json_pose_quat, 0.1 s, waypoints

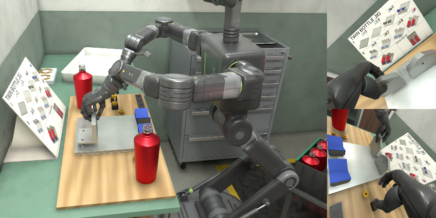R 442 -196 133, 0 1 -100, 77 64 0, 40, tips 15 19 124, 24 74 125, 6 74 125, -10 40 66, -21 39 59. L 566 68 141, 4 -2 -100, -100 6 -4, 10, tips 15 -33 124, 24 -58 126, 5 -58 125, -10 -43 56, -22 -42 51. Base. Camera 545 1196 762, -19 -87 -46, -98 19 5
{"right": {"position": [0.442, -0.196, 0.133], "rotation": [0.000, -0.425, -0.905, -0.003], "gripper": 0.040, "thumb": [0.015, 0.019, 0.124], "index": [0.024, 0.074, 0.125], "middle": [0.006, 0.074, 0.125], "ring": [-0.010, 0.040, 0.066], "little": [-0.021, 0.039, 0.059]}, "left": {"position": [0.566, 0.068, 0.141], "rotation": [0.008, -0.684, 0.729, -0.023], "gripper": 0.010, "thumb": [0.015, -0.033, 0.124], "index": [0.024, -0.058, 0.126], "middle": [0.005, -0.058, 0.125], "ring": [-0.010, -0.043, 0.056], "little": [-0.022, -0.042, 0.051]}, "base": [0.000, 0.000, 0.000]}

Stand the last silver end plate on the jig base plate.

{"right": {"position": [0.442, -0.197, 0.133], "rotation": [-0.004, -0.427, -0.904, -0.004], "middle": [0.006, 0.075, 0.125]}, "left": {"position": [0.566, 0.069, 0.134], "rotation": [0.010, -0.674, 0.738, -0.033], "gripper": 0.000, "thumb": [0.017, -0.061, 0.112], "index": [0.020, -0.042, 0.119], "middle": [0.005, -0.044, 0.118], "little": [-0.021, -0.041, 0.051]}, "base": [0.000, 0.000, -0.001]}
